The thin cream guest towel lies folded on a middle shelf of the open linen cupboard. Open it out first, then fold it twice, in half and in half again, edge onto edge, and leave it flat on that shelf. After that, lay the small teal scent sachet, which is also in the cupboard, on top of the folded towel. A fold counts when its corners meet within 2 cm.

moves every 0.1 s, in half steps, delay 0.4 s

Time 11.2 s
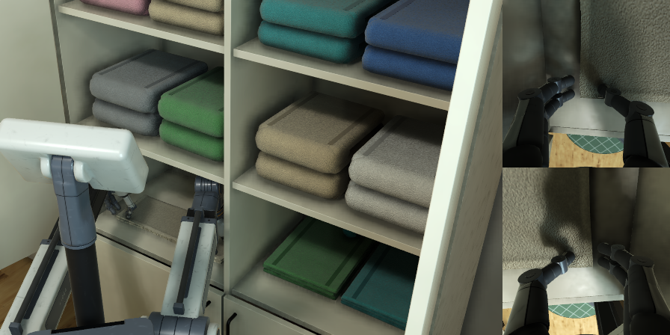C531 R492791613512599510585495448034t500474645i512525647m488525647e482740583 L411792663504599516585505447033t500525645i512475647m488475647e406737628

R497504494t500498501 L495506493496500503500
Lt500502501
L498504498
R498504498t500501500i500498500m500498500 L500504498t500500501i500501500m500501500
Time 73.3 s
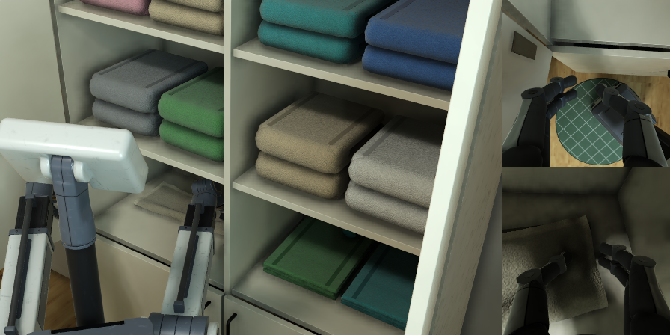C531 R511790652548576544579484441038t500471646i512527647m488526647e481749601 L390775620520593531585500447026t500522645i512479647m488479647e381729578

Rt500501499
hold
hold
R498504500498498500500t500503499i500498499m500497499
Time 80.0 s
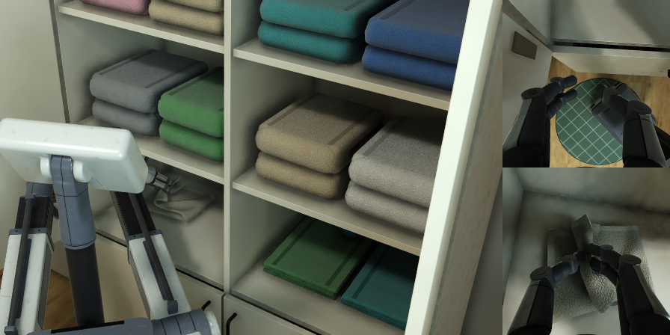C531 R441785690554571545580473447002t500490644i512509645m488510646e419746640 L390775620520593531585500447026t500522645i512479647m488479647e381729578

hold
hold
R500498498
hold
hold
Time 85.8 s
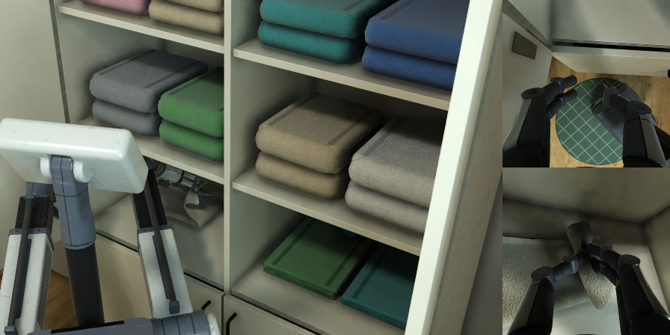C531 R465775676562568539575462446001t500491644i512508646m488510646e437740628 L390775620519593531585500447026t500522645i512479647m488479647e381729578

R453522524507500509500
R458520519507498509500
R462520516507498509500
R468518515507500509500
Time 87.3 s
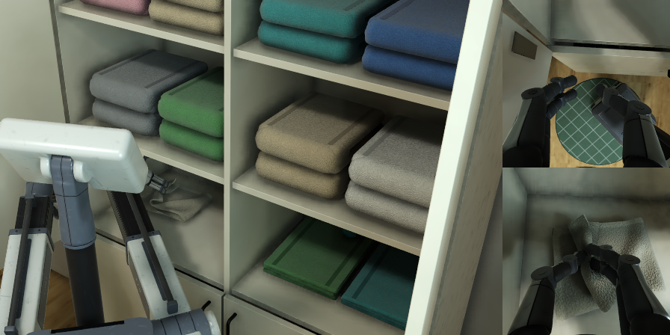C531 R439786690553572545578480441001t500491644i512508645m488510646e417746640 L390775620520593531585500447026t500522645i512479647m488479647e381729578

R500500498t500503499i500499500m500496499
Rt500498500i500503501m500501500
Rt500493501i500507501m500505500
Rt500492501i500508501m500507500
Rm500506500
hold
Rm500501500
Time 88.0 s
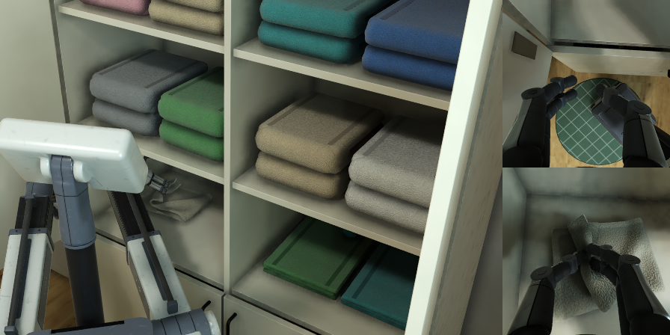C531 R439785690553572545578480441004t500489645i512509646m488511646e417746640 L390775620520593531585500447026t500522645i512479647m488479647e381729578

Ri500501500
R488500504505498507500
R468498515515496518500
R457496521522496527500
R458494519525494530500
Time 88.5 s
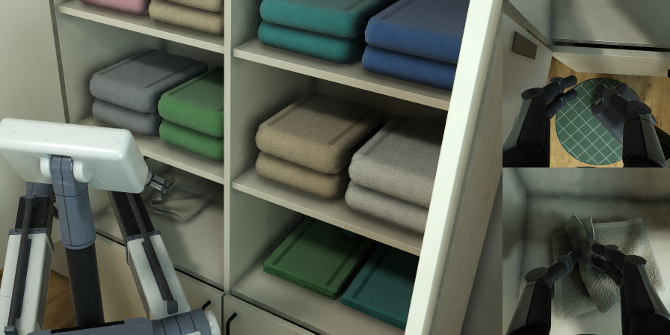C531 R439785690553572545578480441018t500482646i512516647m488517646e417746640 L390775620520593531585500447026t500522645i512479647m488479647e381729578

R468490513523494531500
R477484506522494525500
R491470493514494510500
R504450477502492486500
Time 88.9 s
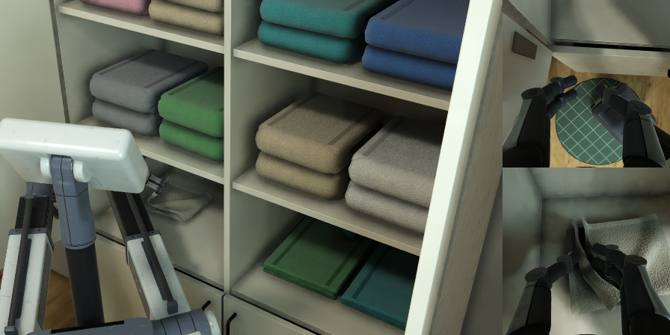C531 R434785693544573552580494441018t500482646i512517647m488517646e417745638 L390775620520593531585500447026t500522645i512479647m488479647e381729578

R512450474496494476500
R508472485
hold
hold
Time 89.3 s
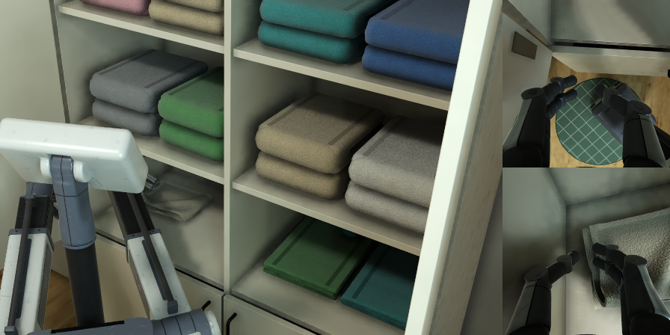C531 R428781695530570564582515445018t500482646i512517647m488517646e420743633 L390775620520593531585500447026t500522645i512479647m488479647e381729578

hold
hold
R500502498
hold
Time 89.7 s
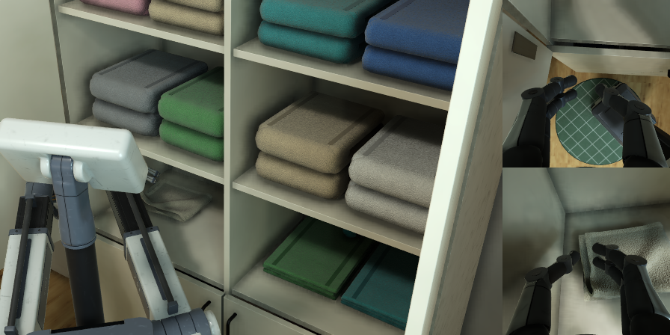C531 R430774692536568564585506447018t500482646i512517647m488517646e419739630 L390775620520593531585500447026t500522645i512479647m488479647e381729578

R500502498
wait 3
R496516476489500506500
R493530455480498513500
R488534451479498520500
R484532462483498521500
R475528484491498520500
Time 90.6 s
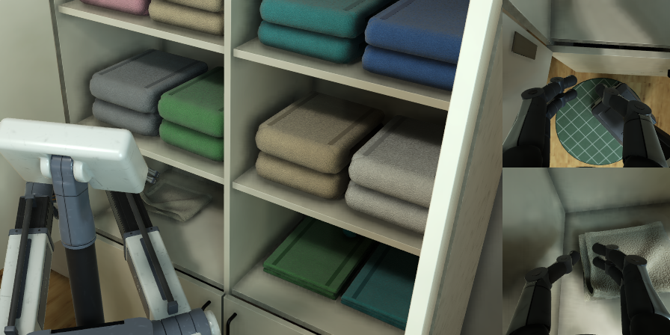C531 R430775691535569564585505447018t500482646i512517647m488517646e419739630 L390775620520593531585500447026t500522645i512479647m488479647e381729578

R472522500497498517500
R473518506500500514500
R479510505504500510500
R491480495505500495500
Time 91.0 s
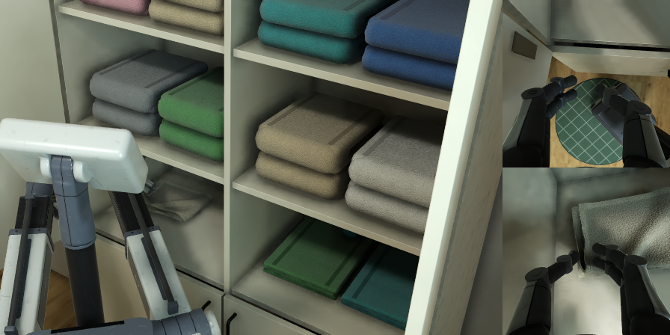C531 R426782682524581554585509447018t500482646i512517647m488517646e421739627 L390775620520593531585500447026t500522645i512479647m488479647e381729578

R502454488507502481500
R504460487505502483500
hold
R502498498500500498500
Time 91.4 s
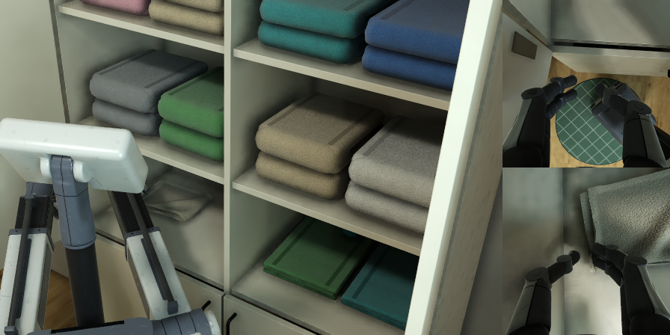C531 R421785684518582555584517448018t500482646i512517647m488517646e421741628 L390775620520593531585500447026t500522645i512479647m488479647e381729578

hold
R502502502500498498500t500497500i500503500m500503500
R513504516498490490500
R525506532497482482500
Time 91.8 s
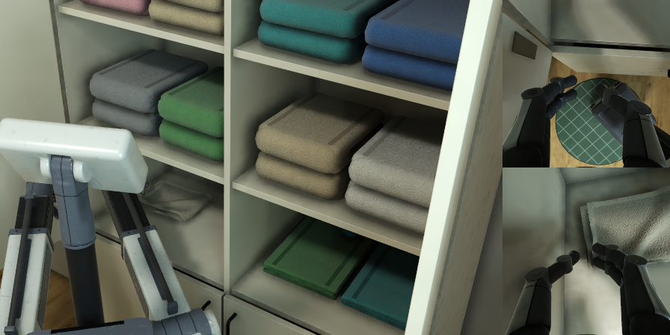C531 R422778682526578557584511447018t500482646i512517647m488517646e417737626 L390775620520593531585500447026t500522645i512479647m488479647e381729578

R533506541497476478500
R535506541497474478500
R535508539497474478500
R533512539497476478500
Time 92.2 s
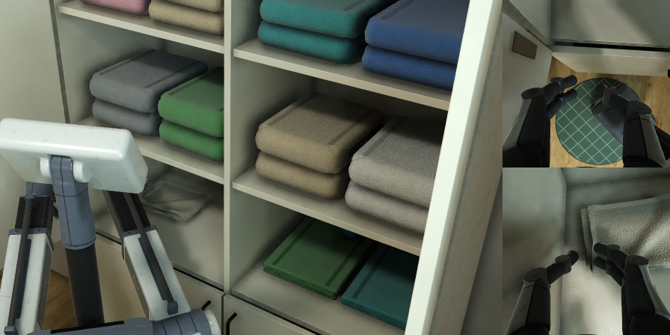C531 R424779685527578557587506452023t500480646i512519647m488519646e418737627 L390775620520593531585500447026t500522645i512479647m488479647e381729578

R533518541497476478500
R533522543497476478500
R535524545496476476500
R531524542497476478500
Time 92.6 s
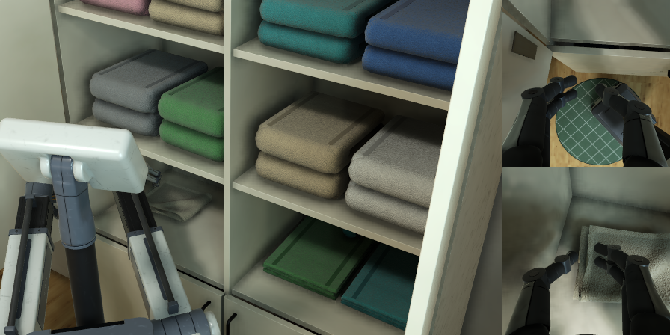C531 R431780694528575560594490468024t500479646i512520647m488520646e422740634 L390775620520593531585500447026t500522645i512479647m488479647e381729578

R520516525500484486500
R509506507501494496500
hold
R500500498
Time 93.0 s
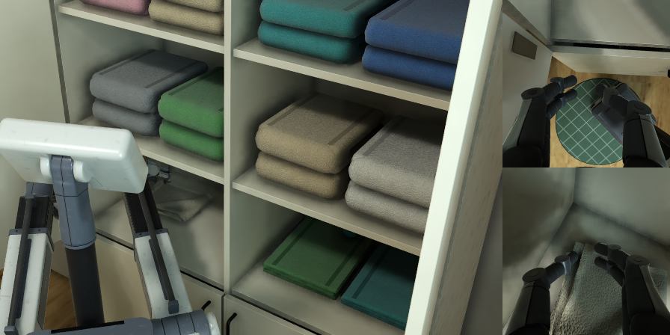C531 R438785703530572563595473486024t500479646i512520647m488520646e427745641 L390775620520593531585500447026t500522645i512479647m488479647e381729578

hold
hold
hold
R498500498
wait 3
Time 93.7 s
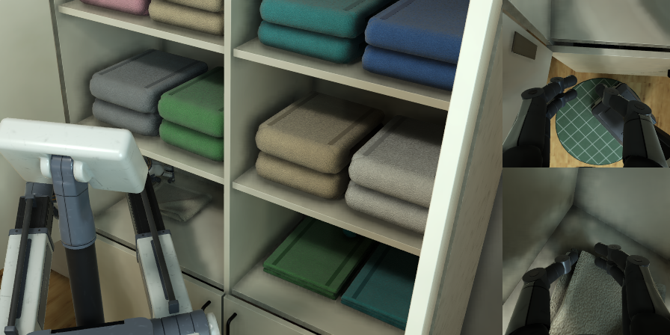C531 R439786706529571564595469490024t500479646i512520647m488520646e430747643 L390775620520593531585500447026t500522645i512479647m488479647e381729578

R501504496
R499512494
R499518494
R499518494
R499512496
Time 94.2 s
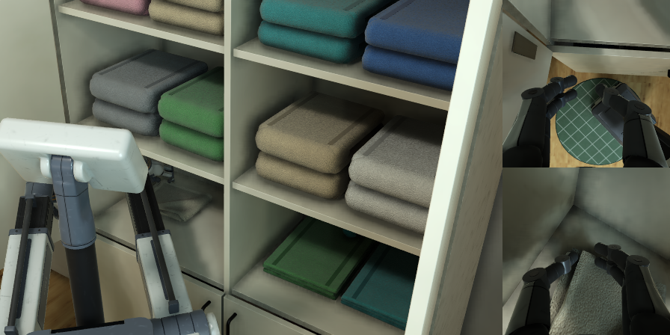C531 R439786706529571564595469490024t500479646i512520647m488520646e429747643 L390775620520593531585500447026t500522645i512479647m488479647e381729578

R500508498
hold
Rt500499500
hold
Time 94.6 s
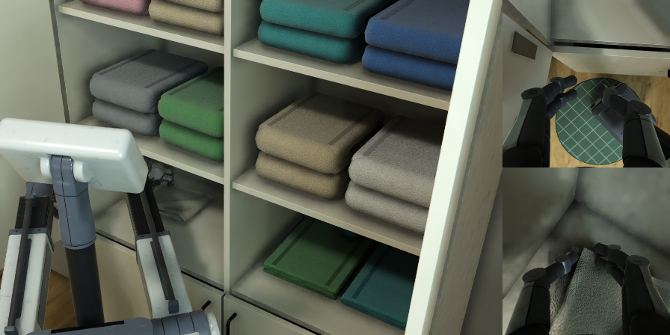C531 R439789705529571564595469490024t500479646i512520647m488520646e429750642 L390775620520593531585500447026t500522645i512479647m488479647e381729578

hold
R500504500500500498500t500501500i500498500m500499500
R498504498499500496500t500505499i500495499m500496499
R496502499499500494500t500509497i500492497m500493498
R498502498499500494500t500513495i500489496m500489496
R498502500499500492500i500491497m500489497
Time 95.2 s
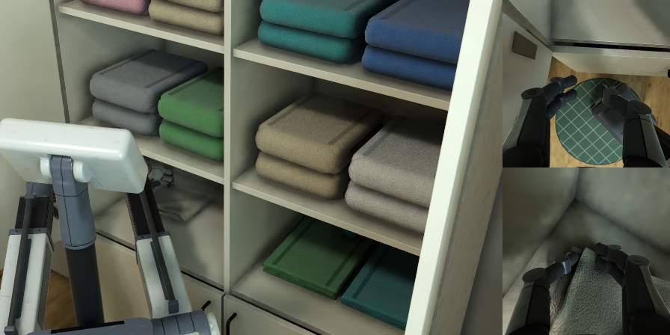C531 R439790705529571564595469490023t500480645i512520647m488520646e429750642 L390775620520593531585500447026t500522645i512479647m488479647e381729578

R496502501499500492500t500507498
R496502501499500494500
Rt500502500i500499500m500495499
Rt500500501i500501501m500496499
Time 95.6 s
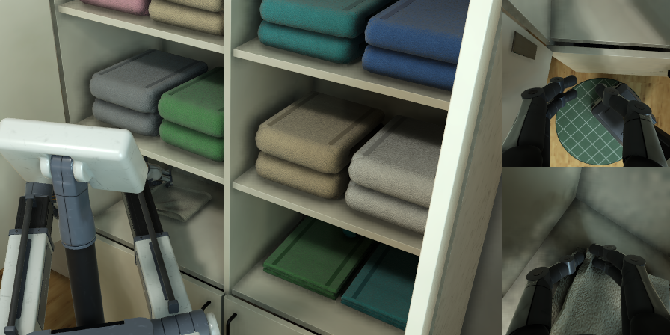C531 R438790705532570564593465491006t500490642i512511644m488515645e427751643 L390775620520593531585500447026t500522645i512479647m488479647e381729578

Rt500498502i500502502m500497500
Rt500497502i500503502m500498500
hold
Rt500498501m500499500
Rt500497501i500502501
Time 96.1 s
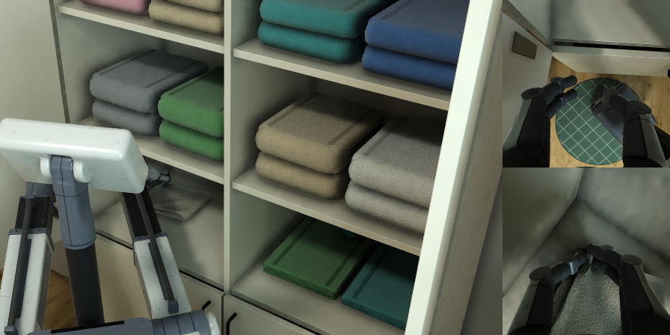C531 R438790705535569563592462491002t500492642i512508643m488514645e425751643 L390775620520593531585500447026t500522645i512479647m488479647e381729578

R500498500502502502500
R498494500503504504500t500497501i500502501m500500501
R496492501503504506500t500496501i500503500m500502500
R494488501503504508500t500492501i500507500m500505500
R494482499504504510500t500492501i500508500m500505500
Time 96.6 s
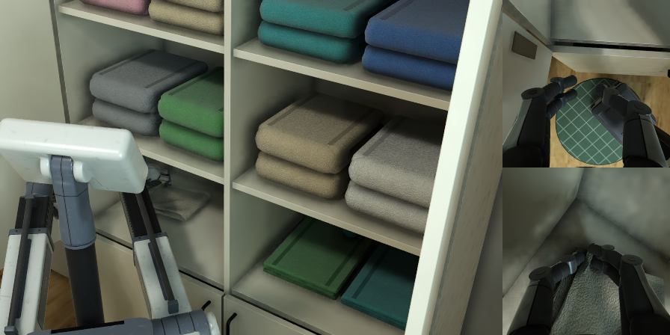C531 R438790705535569563592462491007t500489644i512511646m488514646e425751643 L390775620520593531585500447026t500522645i512479647m488479647e381729578

R494474489504506514500
R494468475507510519500
R491468459507512521500
R490470447507512521500
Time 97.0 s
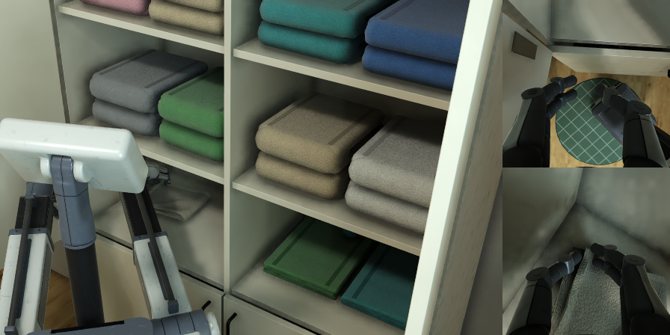C531 R437788706534569564593467487017t500483645i512516646m488517646e425750643 L390775620520593531585500447026t500522645i512479647m488479647e381729578

R491478455507510517500
R496490476
R499498494
hold
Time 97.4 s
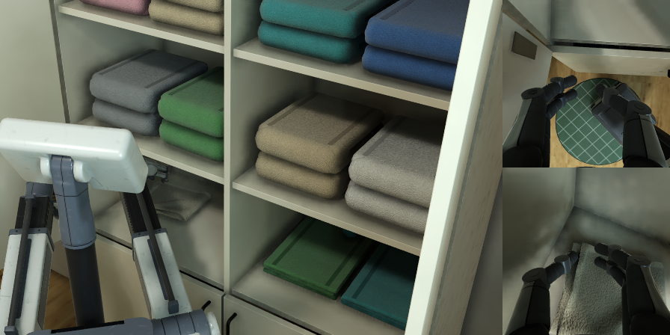C531 R435781700529571565596480479024t500479646i512520646m488520646e426744639 L390775620520593531585500447026t500522645i512479647m488479647e381729578

hold
R491490455502490498500
R480478412505478495500
R475470391507474495500
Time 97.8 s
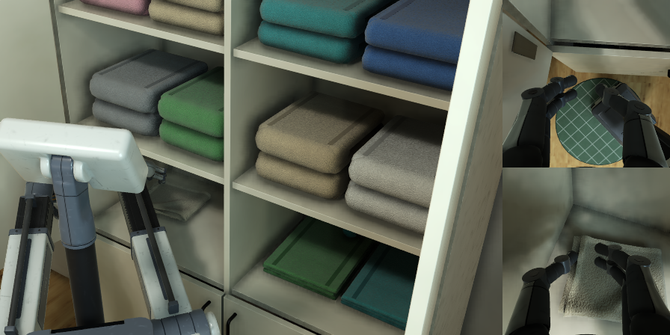C531 R434779695527571565596486476024t500479646i512520646m488520646e427742633 L390775620520593531585500447026t500522645i512479647m488479647e381729578

R477468394507476495500
R481462394509476493500
R483454393509476491500
R485448393508478489500
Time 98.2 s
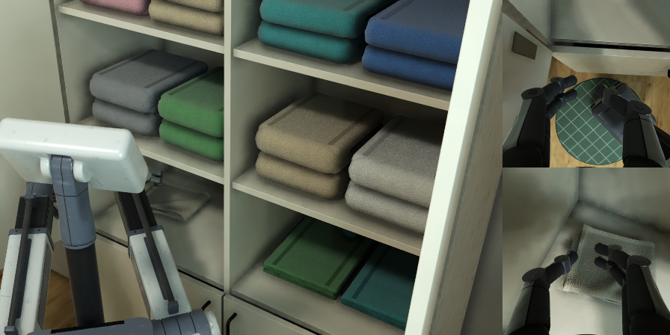C531 R431776684522569569598484485024t500479646i512520646m488520646e427741622 L390775620520593531585500447026t500522645i512479647m488479647e381729578

R485444395508478489500
R486438397508478489500
R486430401511478490500
R481420408513478492500
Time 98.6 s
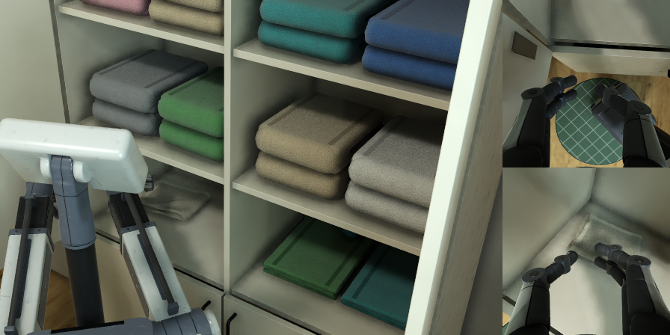C531 R427767662513563577598479501024t500479646i512520646m488520646e430737597 L390775620520593531585500447026t500522645i512479647m488479647e381729578

R474410415515476492500
R468400426515476494500
R464392439518476497500
R460388452522474501500
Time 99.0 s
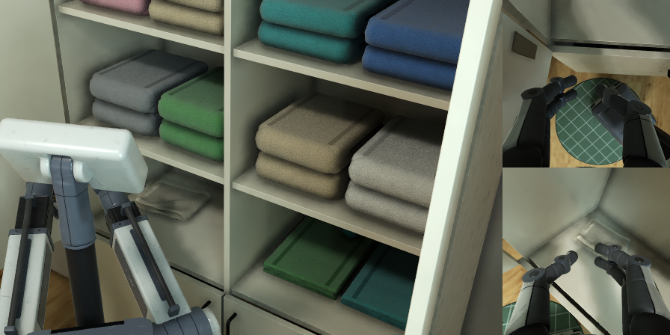C531 R424752640504556583595471515024t500479646i512520646m488520646e433731574 L390775620520593531585500447026t500522645i512479647m488479647e381729578

R460386462529472502500
R459384472535472505500
R459382482539472506500
R462382492546472507500
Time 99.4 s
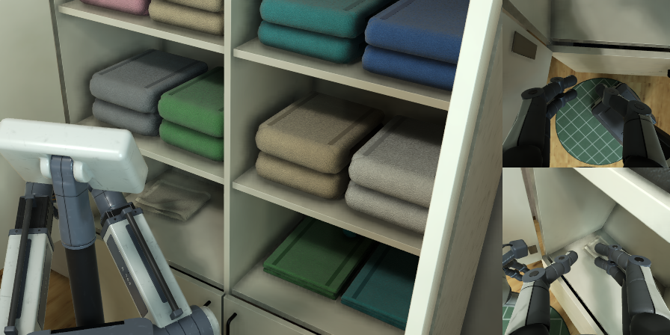C531 R416730626491546588590465527024t500479646i512520646m488520646e434720557 L390775620520593531585500447026t500522645i512479647m488479647e381729578

R469380497552474510500
R481378497557478513500
R495378493559482515500
R511382490559486517500
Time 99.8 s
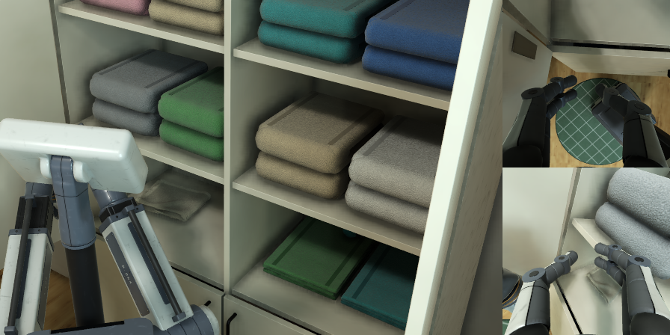C531 R407705621471522593584459535024t500479646i512520646m488520646e436711550 L390775620520593531585500447026t500522645i512479647m488479647e381729578

R526384486559492517500
R545388479560498519500
R558394473560502521500
R572404466558508519500
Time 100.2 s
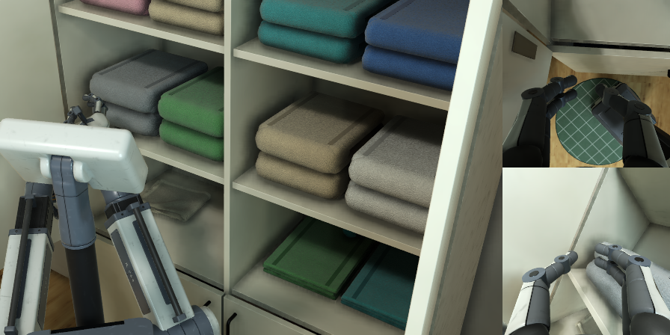C531 R404678619457482589583453530024t500479646i512520646m488520646e440708551 L390775620520593531585500447026t500522645i512479647m488479647e381729578

R583414461558514519500
R589424451556516520500
R595434446553520518500
R600444440553524516500
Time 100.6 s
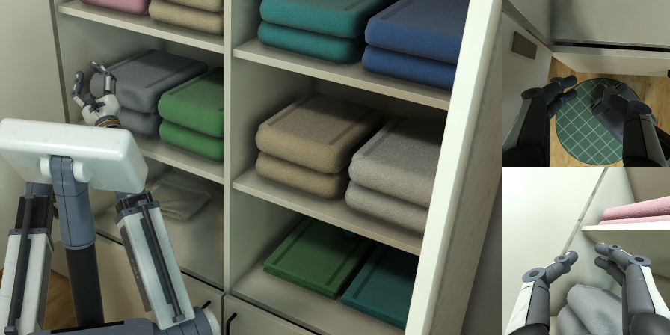C531 R413653614462442572589456512024t500479646i512520646m488520646e445708554 L390775620520593531585500447026t500522645i512479647m488479647e381729578

R601452433553526516500
R598462426553528516500
R597472422551530514500
R594482416551532512500
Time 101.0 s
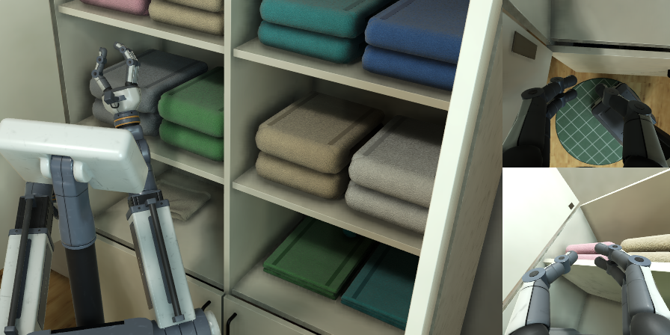C531 R432637603478415548593467485024t500479646i512520646m488520646e451708557 L390775620520593531585500447026t500522645i512479647m488479647e381729578

R591488409551534512500
R584498406549538513500
R578504403548540511500
R568512402548540507500
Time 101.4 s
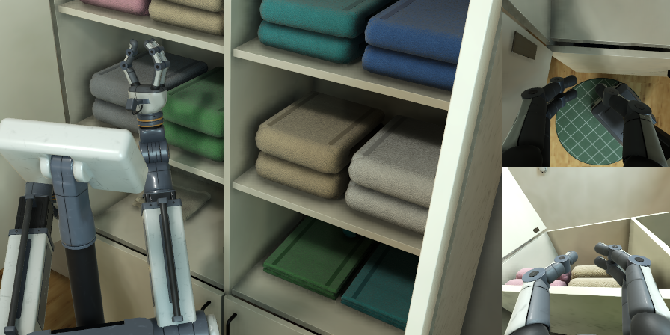C531 R453629586494402517590487458024t500479646i512520646m488520646e460708559 L390775620520593531585500447026t500522645i512479647m488479647e381729578

R556516408545536505500
R533514440529524504500
R513508478512510502500
hold
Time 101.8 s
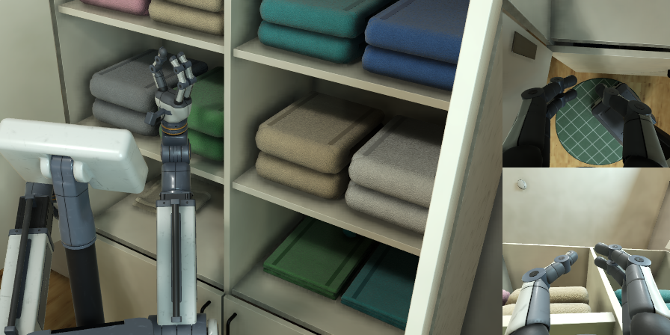C531 R470628565500402483575512435024t500479646i512520646m488520646e470708559 L390775620520593531585500447026t500522645i512479647m488479647e381729578

hold
hold
hold
R511500494500510502500
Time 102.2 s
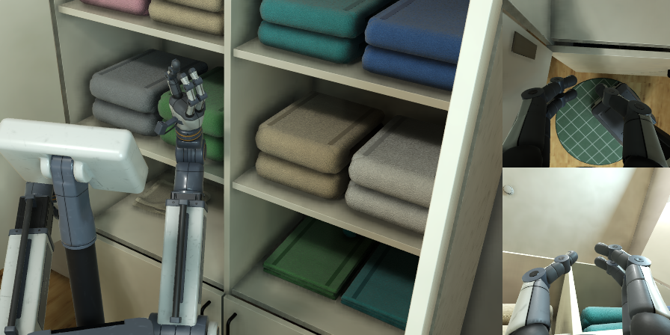C531 R476630555498406466564525428024t500479646i512520646m488520646e476707558 L390775620520593531585500447026t500522645i512479647m488479647e381729578

R525500490503520504500
R531500491503524504500
R527502494501524504500
R523502494501522504500
R519502495501518504500
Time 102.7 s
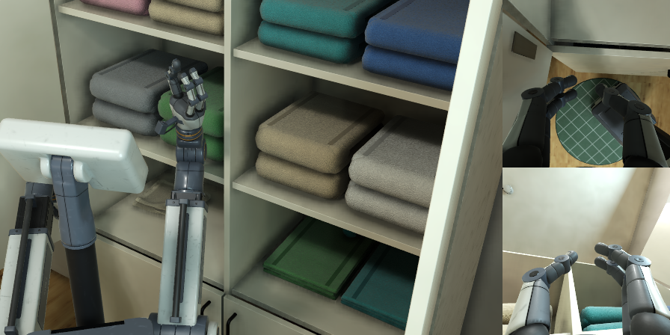C531 R476630555498406466563525426024t500479646i512520646m488520646e477707559 L390775620520593531585500447026t500522645i512479647m488479647e381729578

R517502495500516502500
R515502496500514502500
R515502496500512502500
R514502496500512502500
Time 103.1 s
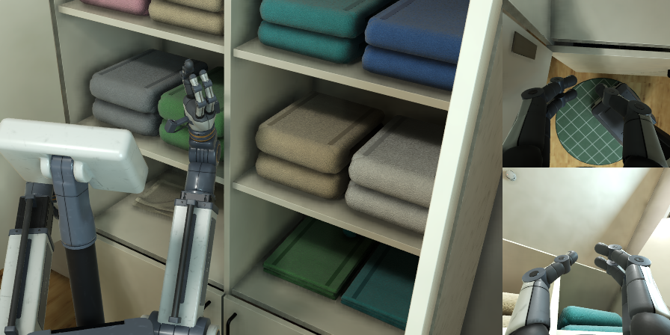C531 R482630554494406466548527417024t500479646i512520646m488520646e483707558 L390775620520593531585500447026t500522645i512479647m488479647e381729578

hold
hold
hold
hold
